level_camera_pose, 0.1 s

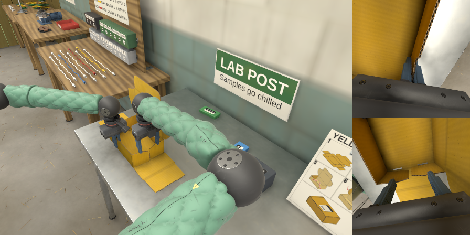R -124 700 767, 1 100 1, 79 -1 62, 75. L -280 756 840, 0 100 0, -79 0 -61, 3. Base. Camera 787, -1 59 81, 100 1 0
R469675442501600501579499562075 L430689460500600500421500439003 B500500500

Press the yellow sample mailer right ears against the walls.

R469678441500600500580500560069 L430689460500600500422500438025
